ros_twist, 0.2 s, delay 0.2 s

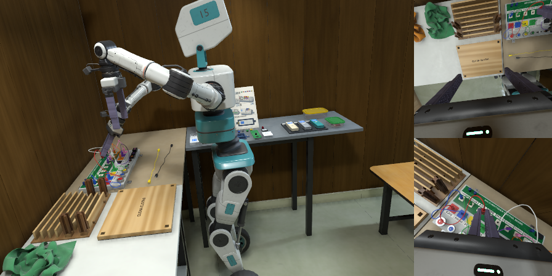R 627 38 936, 53 19 -83, 43 -90 6, 11. L 410 379 1189, 0 0 -100, 0 -100 0, 128. Base. Camera 100 1493 1481, -1 -94 -34, -99 5 -10

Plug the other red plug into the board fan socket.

right_twist: {linear: {x: 0.013, y: 0.014, z: -0.105}, angular: {x: 0.09, y: -0.12, z: -0.08}}
right_gripper: {position: 0.007}
left_twist: {linear: {x: 0.000, y: 0.000, z: 0.000}, angular: {x: 0.00, y: 0.00, z: 0.00}}
left_gripper: {position: 0.128}
cmd_vel: {linear: {x: 0.000, y: 0.000}, angular: {z: 0.00}}
